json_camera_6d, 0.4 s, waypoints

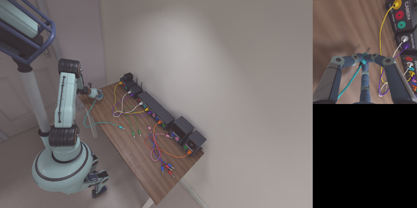R -531 -80 1363, 33 17 93, 93 13 -35, 8, tips 0 -13 145, 7 4 143, -12 8 146. Base. Camera 1889, 18 -67 -72
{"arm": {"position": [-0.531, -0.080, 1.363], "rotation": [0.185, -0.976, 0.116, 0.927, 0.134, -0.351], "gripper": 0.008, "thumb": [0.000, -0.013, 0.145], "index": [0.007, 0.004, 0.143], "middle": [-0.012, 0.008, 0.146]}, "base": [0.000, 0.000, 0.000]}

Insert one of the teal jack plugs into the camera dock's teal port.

{"arm": {"position": [-0.479, -0.143, 1.341], "rotation": [0.173, -0.983, 0.057, 0.904, 0.135, -0.406], "gripper": 0.000, "thumb": [0.000, 0.002, 0.137], "index": [-0.001, -0.001, 0.138], "middle": [0.008, -0.009, 0.130]}, "base": [0.000, 0.000, 0.000]}
